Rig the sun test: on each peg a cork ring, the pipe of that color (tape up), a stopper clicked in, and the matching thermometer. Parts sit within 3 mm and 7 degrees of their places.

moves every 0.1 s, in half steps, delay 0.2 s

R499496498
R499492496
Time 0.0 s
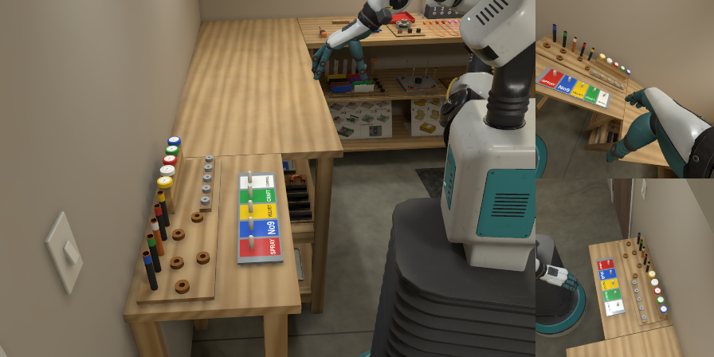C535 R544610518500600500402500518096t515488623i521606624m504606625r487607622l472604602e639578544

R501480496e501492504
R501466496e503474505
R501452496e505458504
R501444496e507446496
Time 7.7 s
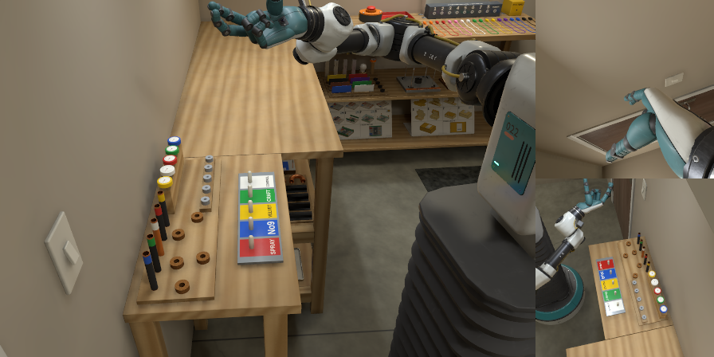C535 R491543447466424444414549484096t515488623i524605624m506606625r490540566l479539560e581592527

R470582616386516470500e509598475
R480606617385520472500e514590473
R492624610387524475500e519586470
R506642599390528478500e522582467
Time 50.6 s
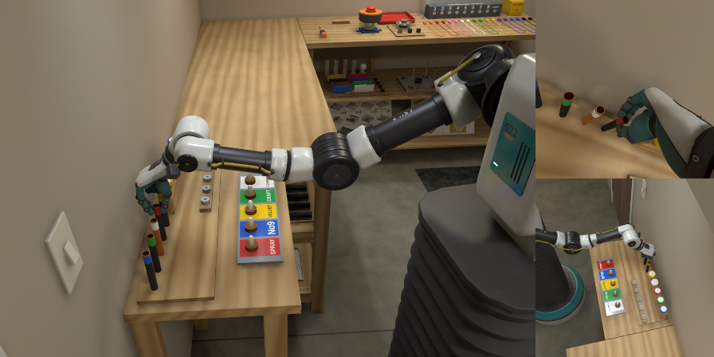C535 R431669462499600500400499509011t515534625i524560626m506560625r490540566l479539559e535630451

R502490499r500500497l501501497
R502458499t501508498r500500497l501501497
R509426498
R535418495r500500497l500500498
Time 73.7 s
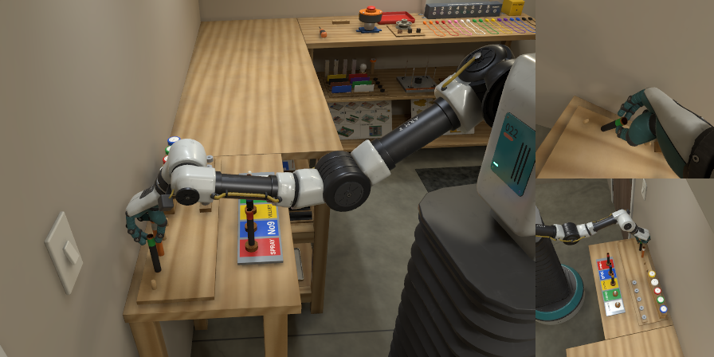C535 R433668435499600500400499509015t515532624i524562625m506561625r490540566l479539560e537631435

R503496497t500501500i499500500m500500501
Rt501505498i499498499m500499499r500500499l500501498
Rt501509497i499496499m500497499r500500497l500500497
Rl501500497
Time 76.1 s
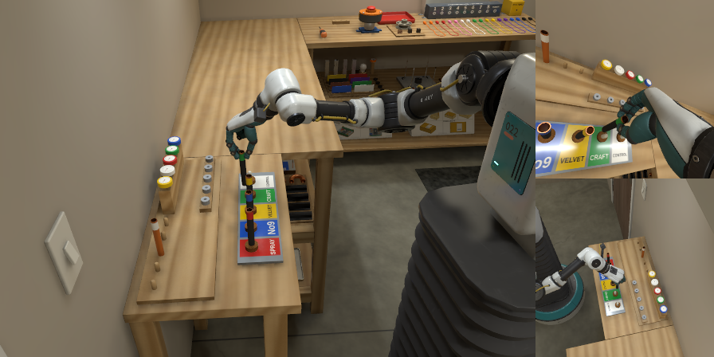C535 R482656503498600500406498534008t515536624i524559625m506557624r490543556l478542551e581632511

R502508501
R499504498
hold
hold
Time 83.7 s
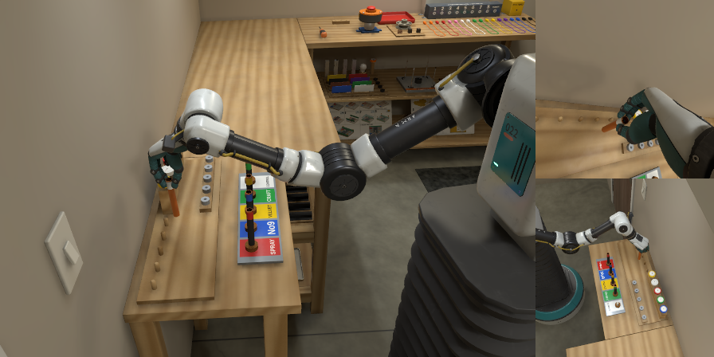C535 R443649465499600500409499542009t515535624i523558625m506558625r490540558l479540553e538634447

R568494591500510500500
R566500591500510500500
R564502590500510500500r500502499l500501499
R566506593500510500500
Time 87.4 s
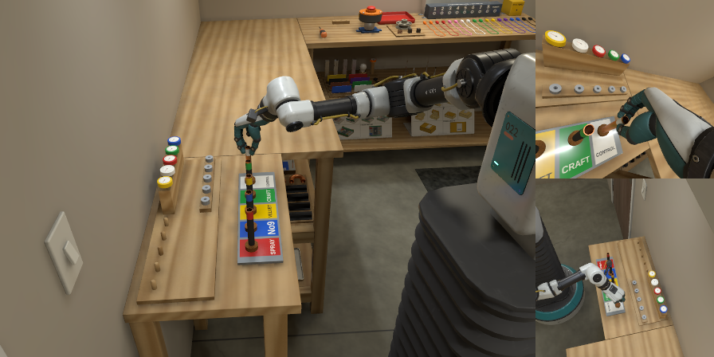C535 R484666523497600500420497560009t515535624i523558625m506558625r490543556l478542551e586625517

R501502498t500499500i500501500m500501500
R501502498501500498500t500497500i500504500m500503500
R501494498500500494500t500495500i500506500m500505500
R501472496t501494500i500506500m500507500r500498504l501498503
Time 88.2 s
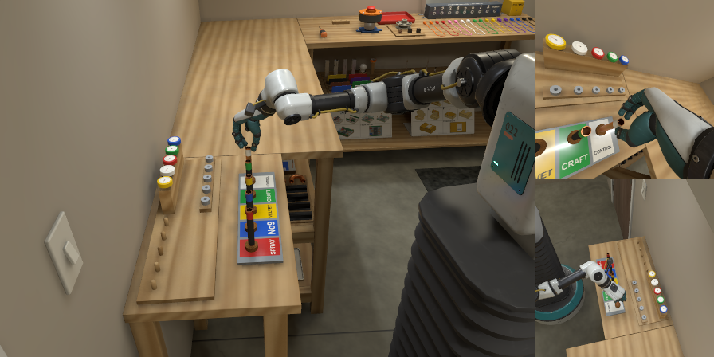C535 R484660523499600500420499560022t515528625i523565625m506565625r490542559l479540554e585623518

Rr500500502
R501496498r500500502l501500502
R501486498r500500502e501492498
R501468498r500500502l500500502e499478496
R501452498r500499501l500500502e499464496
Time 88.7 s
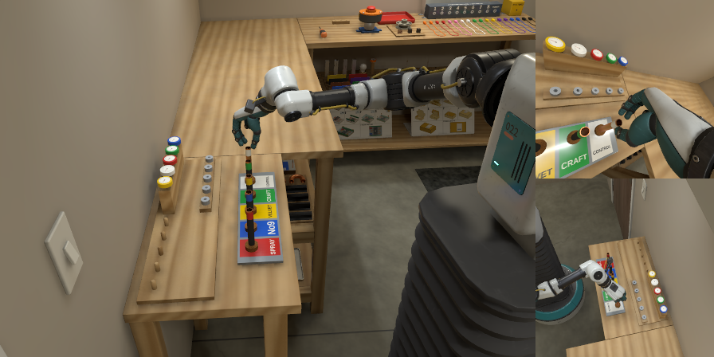C535 R484660523499600500420500560022t515528624i523566625m506566625r490541564l478540556e585621519

R501452496r500499501e499460496
R501460496e501466496
R501474498e501478496
Rl501499501
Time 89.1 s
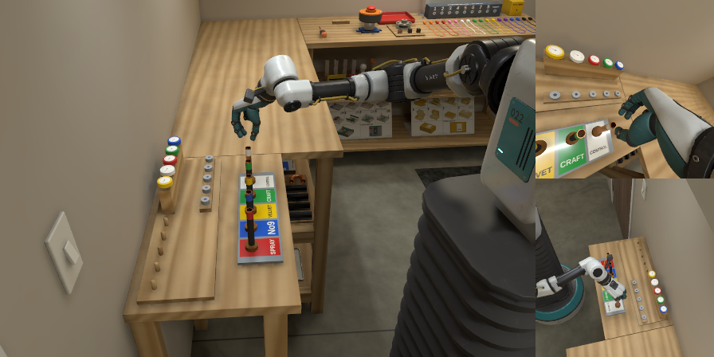C535 R484652523499600500420499560022t515528624i523566625m506566625r490540566l478540559e584614519

R501498498
hold
hold
hold
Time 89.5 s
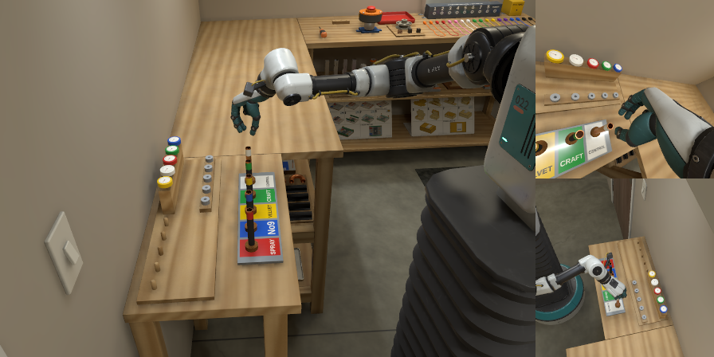C535 R484649523499600500420500560022t515528624i523566625m506566625r490540566l479539560e584612518

hold
B498498502
B496495505
B494491509
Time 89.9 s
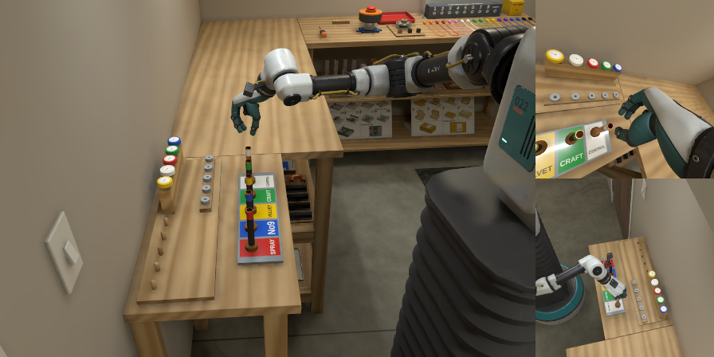C535 R484649523499600500420499560022t515528624i523566625m506566625r490540566l479539560e584612518

B492488511
B489485514
B487483517
B485480520
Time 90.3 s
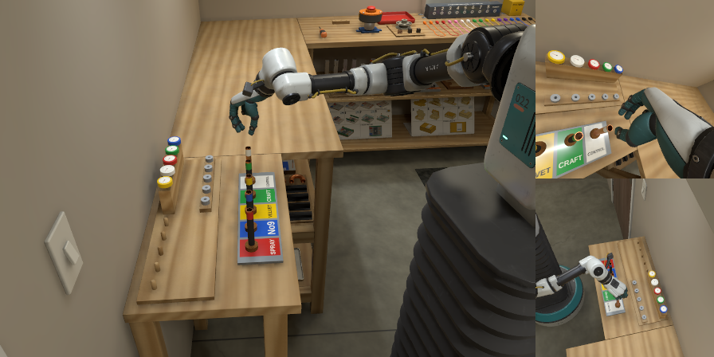C535 R482649524499600500418500558022t515528624i523566625m506566625r490540566l479539560e584612521

B484477522
B482474524
B480473526
B479471529
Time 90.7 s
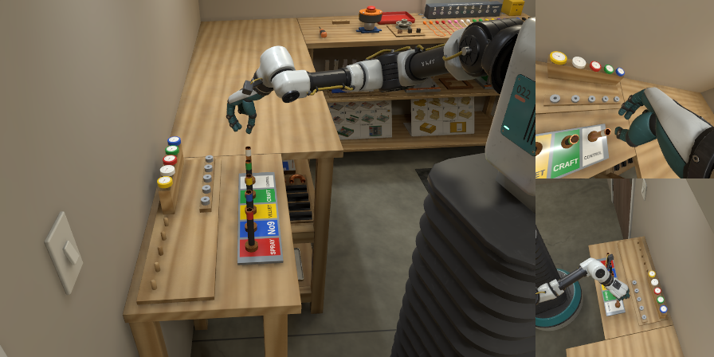C535 R480649526499600500415499553022t515528624i523566625m506566625r490540566l479539560e582612528

B478468531
B477467531
B475466533
B475465534
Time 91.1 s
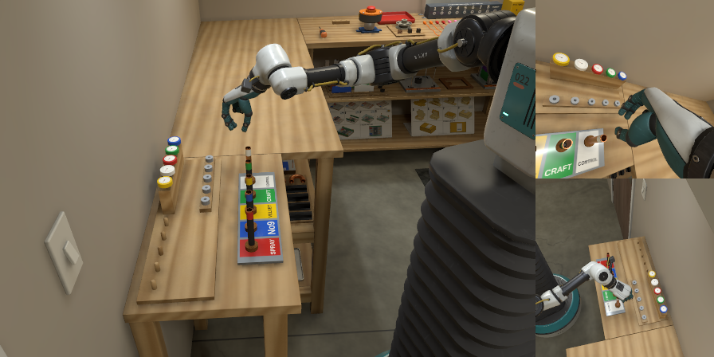C535 R477649528499600500411499546022t515528624i523566625m506566625r490540566l479539560e578612538

B475463535
B474463535
B473463536
B473462537
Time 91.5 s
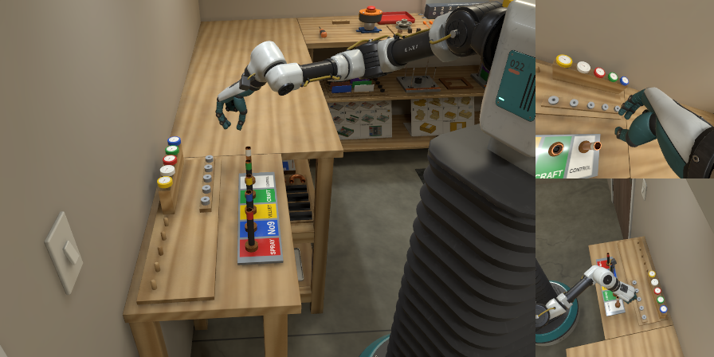C535 R473649530499600500407499537022t515528624i523566625m506566625r490540566l479539560e572612550

B474462537
B474463535
B474463535
B475464534
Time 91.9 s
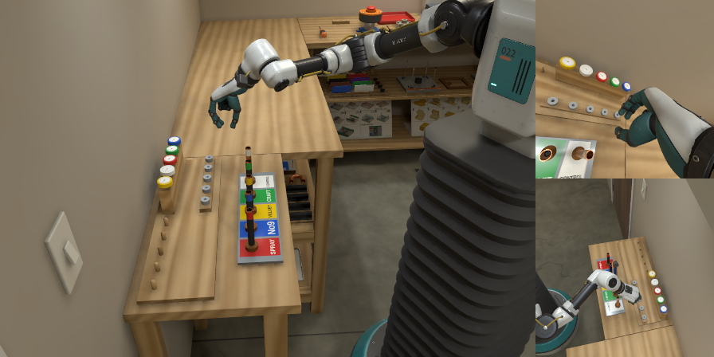C535 R468649532499600500404499527022t515528624i523566625m506566625r490540566l479539560e565612562

B476466533
B477467532
B478469530
B479471528
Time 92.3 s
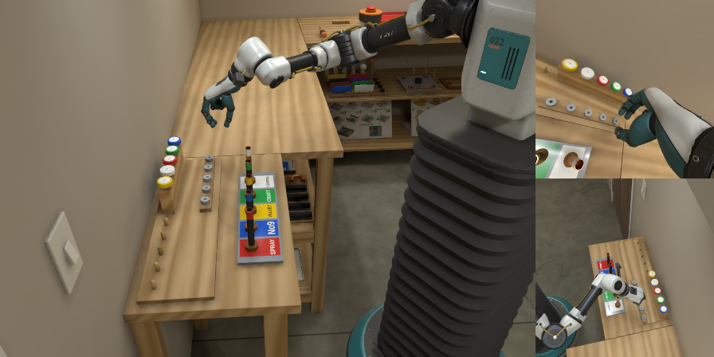C535 R463649534499600500401499517022t515528624i523566625m506566625r490540566l479539560e557612573

B480473526
B482475524
B484478522
B486481519
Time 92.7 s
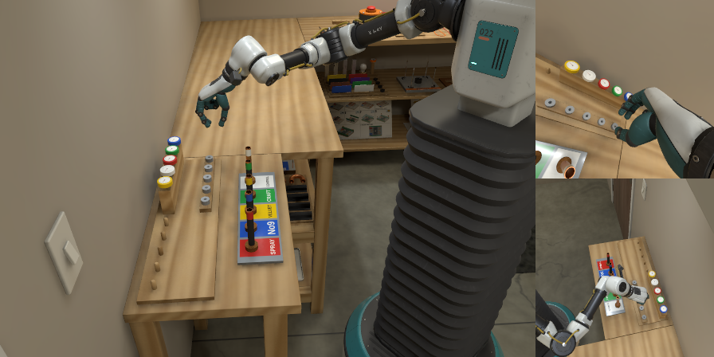C535 R460649534499600500400499509022t515528624i523566625m506566625r490540566l479539560e549612581

B488483516
B490486514
B492489511
B494492508
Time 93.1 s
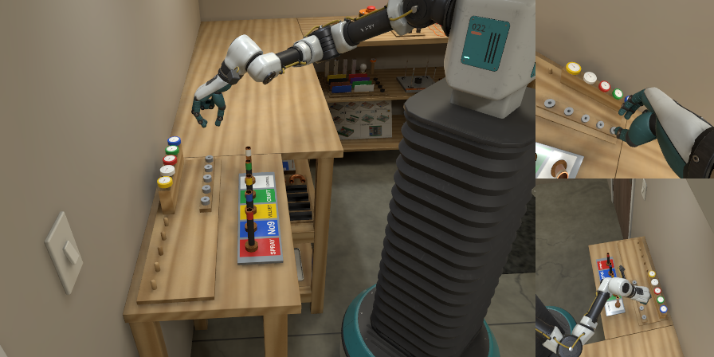C535 R457649535499600500400499504022t515528624i523566625m506566625r490540566l479539560e543612587

B497495504
hold
hold
R500500492t500499500i500501500m500501500
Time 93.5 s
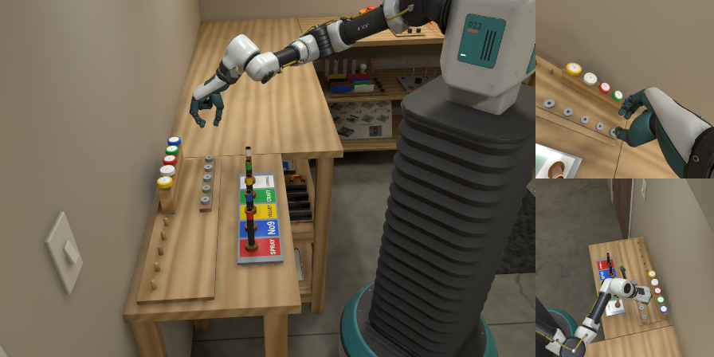C535 R456649535499600500400499502022t515528624i523566625m506566625r490540566l479539560e541612589

R500514477502502501500t500496500i500504500m500504500
R499532458
R499550435503502503500
R499556421505504504500
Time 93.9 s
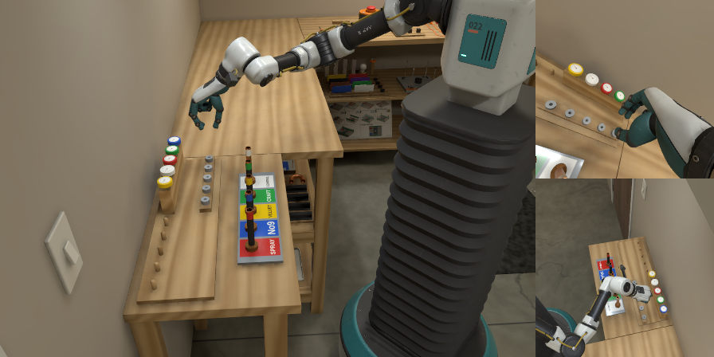C535 R456651532499600500400499503026t515526624i523568625m506568625r490540566l479539560e541616585

R501558415505504504500
R499558415505504504500
R500558419505504504500
R502558419505504504500
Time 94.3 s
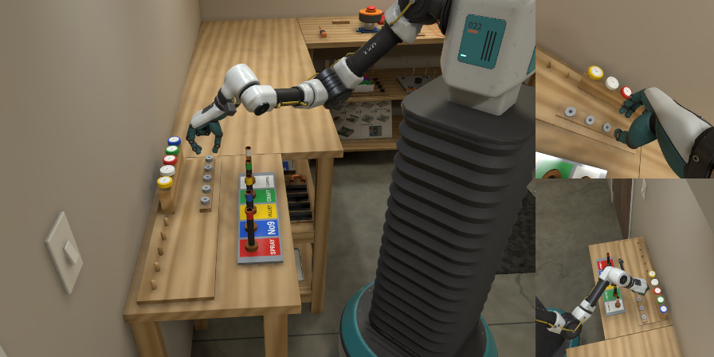C535 R455663516498600503400498505030t515524624i523570625m506570625r490540566l479539560e546636559

R501552428
R501548436503502503500
R499538450
R502528463501502502500
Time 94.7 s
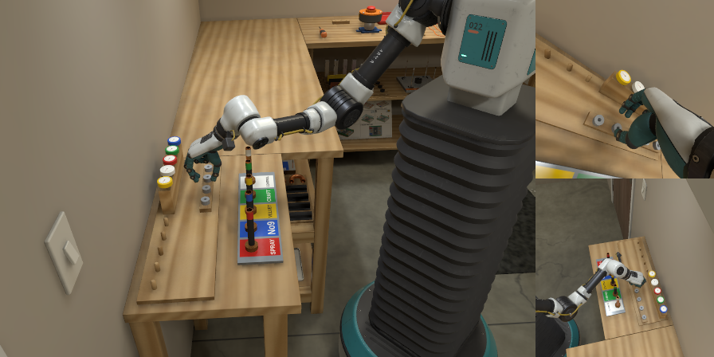C535 R454675501497600506400496507030t515524624i523570625m506570625r490540566l479539560e550641537

R501520480
R502514494499502502500
R502506501
hold
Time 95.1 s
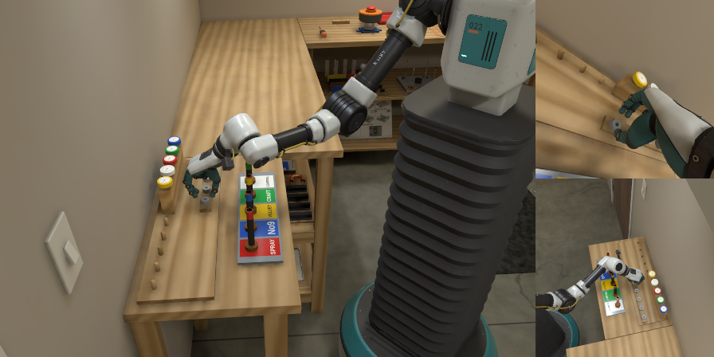C535 R454681494496600508400495508030t515524624i523570625m506570625r490540566l479539560e551640528

hold
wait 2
R504510501
R506524502t500506500i500495500m500495500
R506524502
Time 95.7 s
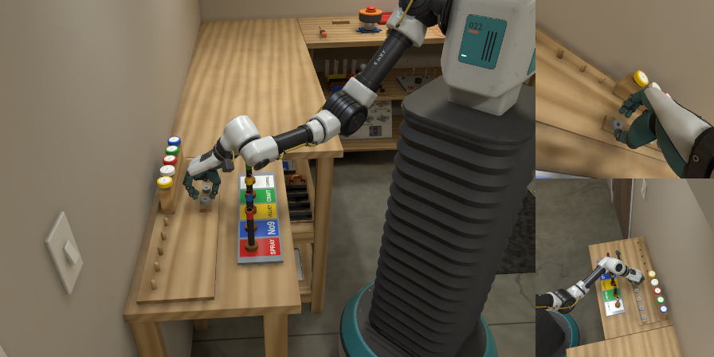C535 R454682494495600507401495509030t515524624i523570625m506570625r490540566l479539560e551640528

R504512501t500506500i500495500m500495500
R502502501t500505500i500494500m500495500
Rt500502500i500495500m500495500
Ri500499500m500499500
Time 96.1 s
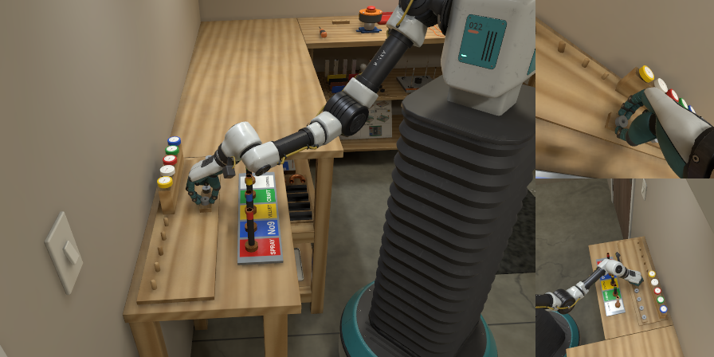C535 R454687494495600507401495509020t515530625i523565626m506565625r490540566l479539560e552641527

Rt500506498i500498499m500499499r500500499l500501499
R502496501t501508498r500500497l500500497
R502482501t501508498i499496499m500496499
R505464497r500500497l500500497
R521440477r500500497l501500497
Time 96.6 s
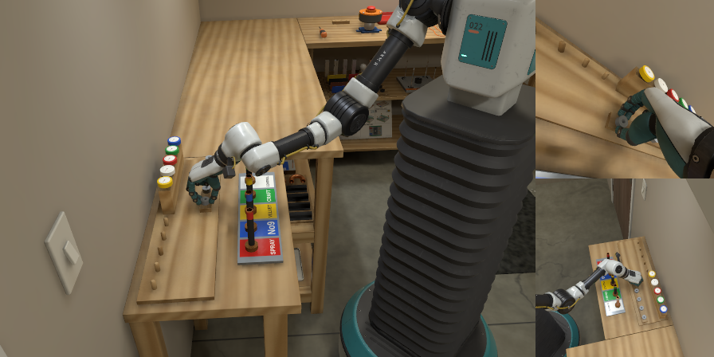C535 R454687494495600507401495509018t515531624i524563626m506564626r490540565l479539559e552640527

R542426454498500499500r500500497
R557424435
R562432428497500497500r500501498l500501499
R565438423
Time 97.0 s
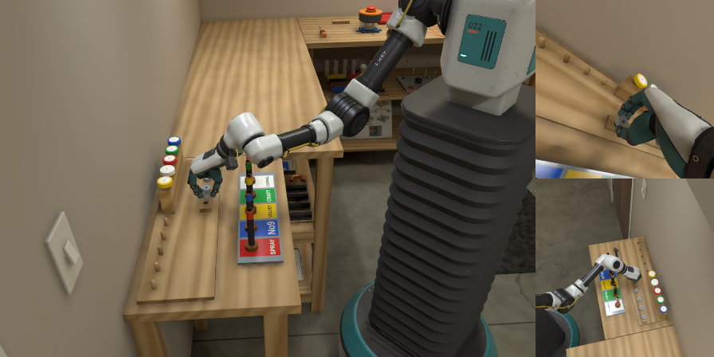C535 R458677490495600507401495509017t515531624i523563626m506563626r490540561l479539555e554641525

R565442423497500497500
R567448421
R565450423499500498500
R564456426499500498500
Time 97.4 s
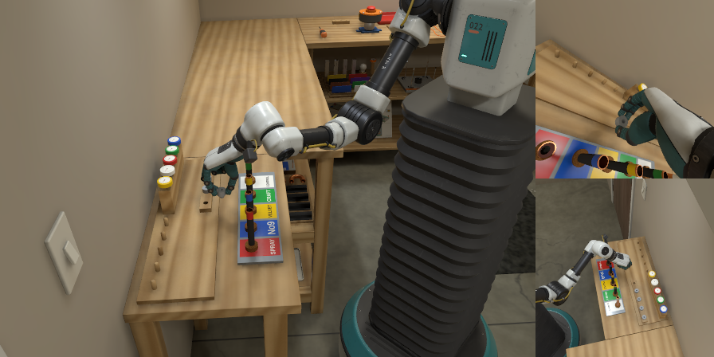C535 R471665474497600504400496509017t515531624i523563626m506563626r490541560l479540554e560641514

R558462433
R548476445498500499500
R536486458
R520498479498500499500
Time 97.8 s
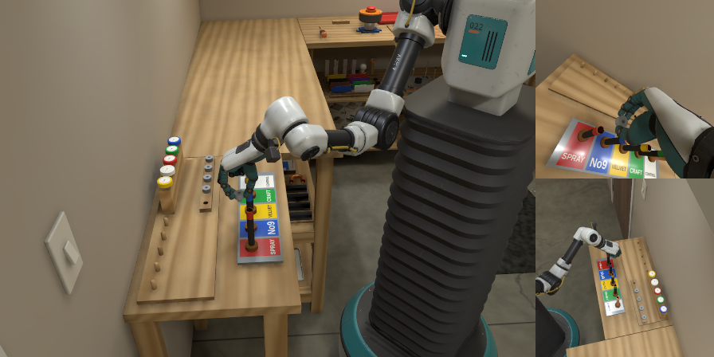C535 R483656459498600503400498509017t515531624i523563626m506563626r490541560l479540554e568638501

R508506492
R502508501
hold
hold
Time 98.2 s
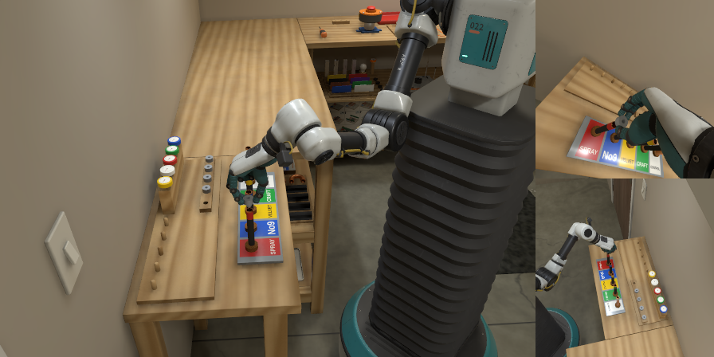C535 R487656453498600502400498509017t515531624i523563626m506563626r490541560l479540554e571637497

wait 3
R504496499
hold
R504496501
hold
hold
R504498499505500505500
R507502498510500509500
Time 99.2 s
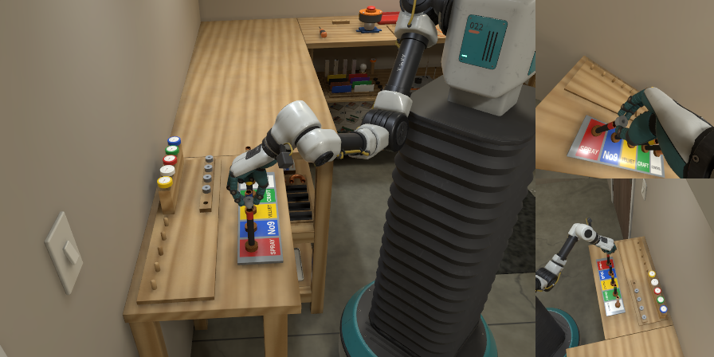C535 R488656454498600502400498509017t515531624i523563626m506563626r490541560l479540554e571637497

R509506496
R505504497
R502506501
R502508501
